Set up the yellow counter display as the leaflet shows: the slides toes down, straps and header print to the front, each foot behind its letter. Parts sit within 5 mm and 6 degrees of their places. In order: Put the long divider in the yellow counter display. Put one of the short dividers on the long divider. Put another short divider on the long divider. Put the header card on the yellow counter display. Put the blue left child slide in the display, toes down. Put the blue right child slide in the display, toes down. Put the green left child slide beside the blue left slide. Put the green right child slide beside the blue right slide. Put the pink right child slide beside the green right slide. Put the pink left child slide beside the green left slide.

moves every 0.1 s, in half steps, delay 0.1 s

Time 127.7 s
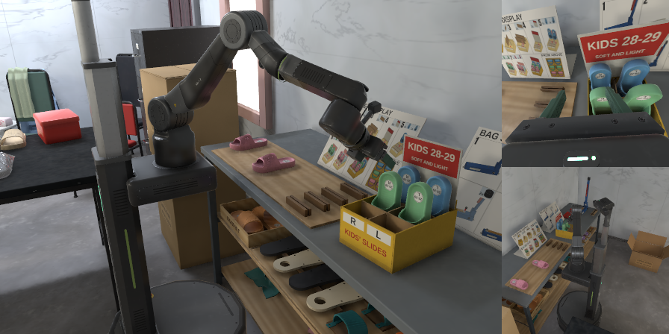C521 R582601530557564552557515419076e493513557

R485494613509490528500
R484502613507490530500
R480504611505492529500
R476508610505492529500
R470510608504490531500
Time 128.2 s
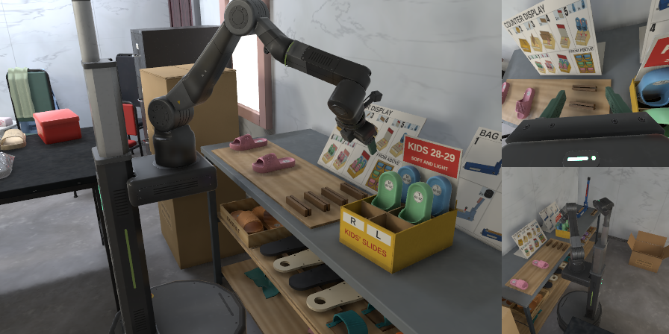C521 R578602558536572559556534425076e495507569

R466512607503490530500
R465514606498492531503
R461516605496492532500
R457516604496492532500
R454518601493492534500
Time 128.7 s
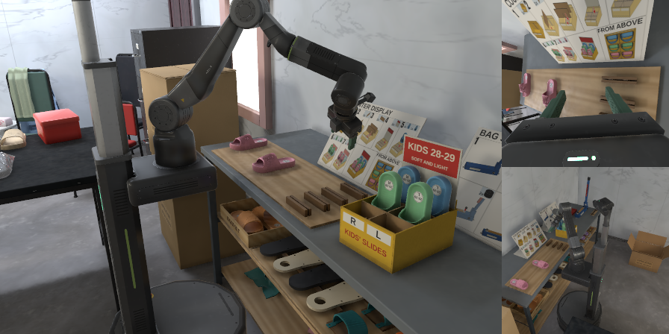C521 R568607590505580560548551429079e498502588

R454520599489492532500
R455522597487492534500
R454524592485492533500
R456526589481492532500
R459528585478492528503
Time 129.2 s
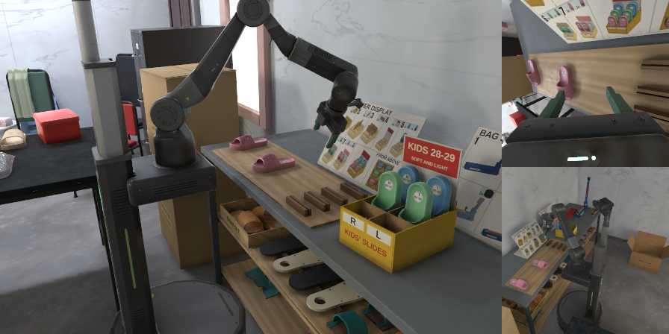C521 R556613616475584548536554424079e501503606

R462530582476492528500
R465530579475492525500
R468532576473492523500
R471532575470492520503
R471534575467492516500
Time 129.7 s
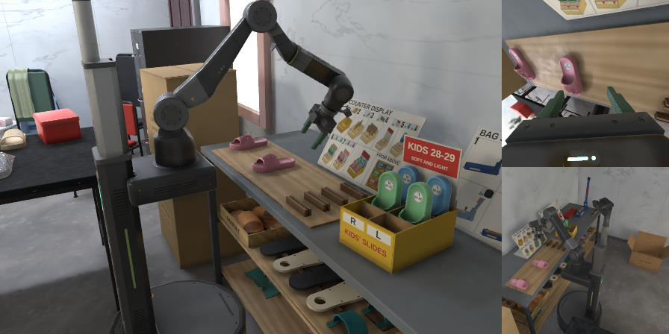C521 R548622636453585526531543415082e505508621

R470534572467492516500
R470536570466494512500
R471538568466494508500
R470538566465492505500
R471538562467492504500
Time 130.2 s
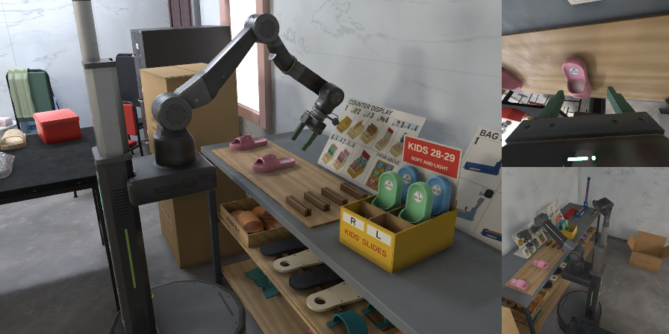C521 R539633658442581491534514407082e507521648

R475534549474494502500
R481528532482496498500
R489514513
R495504503498500499500
hold
